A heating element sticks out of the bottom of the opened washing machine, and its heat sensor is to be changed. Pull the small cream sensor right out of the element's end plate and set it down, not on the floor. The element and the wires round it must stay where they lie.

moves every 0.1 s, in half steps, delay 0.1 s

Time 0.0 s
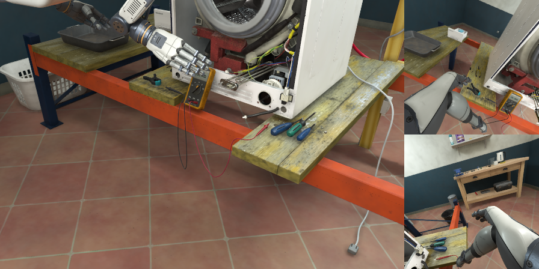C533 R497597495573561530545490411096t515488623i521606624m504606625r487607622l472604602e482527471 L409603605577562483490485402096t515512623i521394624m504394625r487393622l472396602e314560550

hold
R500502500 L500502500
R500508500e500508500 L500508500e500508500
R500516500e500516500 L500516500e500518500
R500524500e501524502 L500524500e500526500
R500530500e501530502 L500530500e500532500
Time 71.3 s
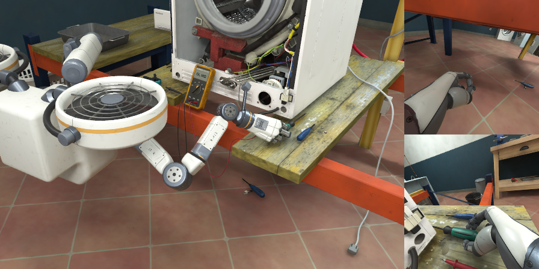C533 R571672519555564553575489435027t515522624i524561625m506567625r490540566l479539559e483686476 L411751603572569491480509402000t533422594i528390622m506460564r490462559l478462555e306703580

Rt500496500i500511500m500508500
Rt500496500i500510500
hold
hold
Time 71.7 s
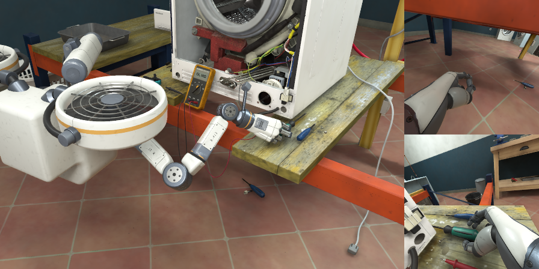C533 R571672519555564553575489435039t515520624i524573625m506574625r490540566l479539559e483686476 L411751603572569491480509402000t533422594i528390622m506460564r490462559l478462555e306703580

hold
hold
R498500501500504500500
R497500502500506500500
R498502504500504500500
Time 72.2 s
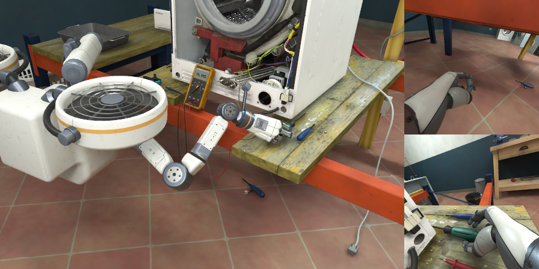C533 R571672519556564553574489434040t515519624i524574625m506575625r490540566l479539559e483686476 L411751603572569491480509402000t533422594i528390622m506460564r490462559l478462555e306703580

R498506504
R498508501
R500506500
R500504500
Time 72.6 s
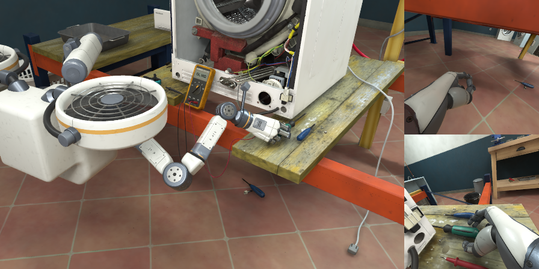C533 R570673520557564552573489433040t515519624i524574625m506575625r490540566l479539559e483686476 L411751603572569491480509402000t533422594i528390622m506460564r490462559l478462555e306703580

R500506500
hold
Rt498499501m500500501
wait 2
R503502501503500510500t498505500i500495500m500495500
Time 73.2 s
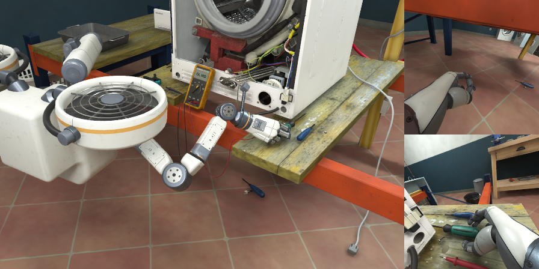C533 R570673519557564552573489433040t516520625i524574625m507575625r490540566l479539559e483687475 L411751603572569491480509402000t533422594i528390622m506460564r490462559l478462555e306703580

R504500500506500515500t499506500
R503500501506500510500t500506500i500495500m499494500
Rt500506500i500494500m499494500
R500504500t500505500i500495500m499494500
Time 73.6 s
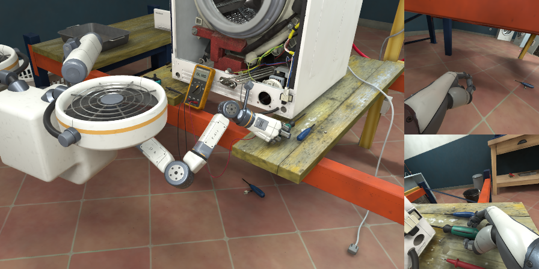C533 R570673519553565554574496432030t515525625i524570625m507571626r490540566l479539559e485685477 L411751603572569491480509402000t533422594i528390622m506460564r490462559l478462555e306703580

Rt500506500i500494500m500494500
Rt500500499i499499499m500493499
Rt500506498i499497499m499496498
Rt501515496i499493498m499494497r500501498l500500498
